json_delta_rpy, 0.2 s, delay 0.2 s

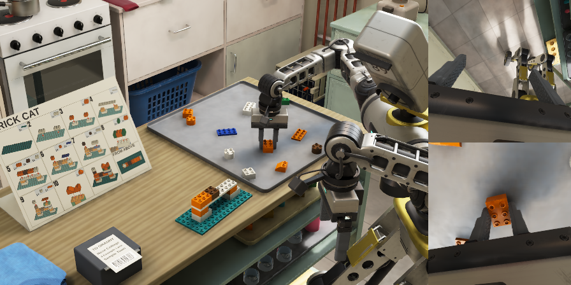R 312 -381 20, 0 -1 -100, 99 -11 0, 31. L 319 377 283, 0 0 -100, 0 -100 0, 110. Base. Camera 631 1316 1081, -7 -85 -52, -100 9 0

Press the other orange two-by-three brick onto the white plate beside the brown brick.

{"right": {"position": {"x": 0.0, "y": -0.1, "z": 8.8}, "grip": 0.00}}
